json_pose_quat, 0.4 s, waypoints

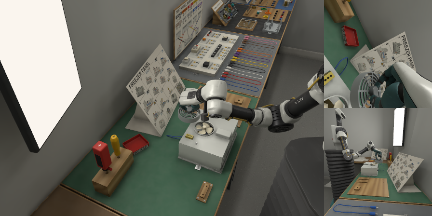R 408 -441 171, -12 -44 -89, 94 -35 5, 10, tips 14 28 124, 16 62 125, 7 44 63, -10 43 57, -21 42 52. Base. Camera 537 440 927, -1 -76 -64, -100 4 -3
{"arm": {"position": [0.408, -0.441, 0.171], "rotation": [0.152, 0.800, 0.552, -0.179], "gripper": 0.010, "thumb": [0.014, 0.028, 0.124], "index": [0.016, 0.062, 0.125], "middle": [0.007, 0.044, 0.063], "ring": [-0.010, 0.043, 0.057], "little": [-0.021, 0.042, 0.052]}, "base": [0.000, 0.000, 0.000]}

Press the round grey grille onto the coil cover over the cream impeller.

{"arm": {"position": [0.380, -0.421, 0.164], "rotation": [0.156, 0.775, 0.588, -0.174], "gripper": 0.000, "thumb": [0.014, 0.036, 0.122], "index": [0.016, 0.054, 0.123], "middle": [0.007, 0.045, 0.063], "ring": [-0.010, 0.043, 0.056], "little": [-0.021, 0.041, 0.051]}}
